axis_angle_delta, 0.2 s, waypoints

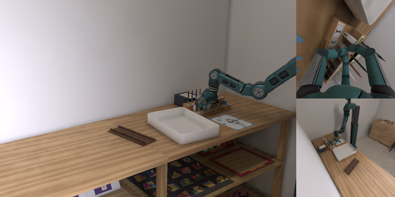R 484 442 73, 63 29 -72, 66 27 70, 10, tips 0 -6 146, 14 8 151, -15 9 152. Base. Camera -1416 1217 747, 93 -22 -30, -23 -97 0

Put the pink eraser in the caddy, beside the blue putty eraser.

position: 0.0 0.0 0.0; gripper: 1.3; thumb: 0.0 -0.4 0.2; index: 0.2 0.1 0.0; middle: -0.2 0.1 0.0
base: 0.0 0.0 0.0
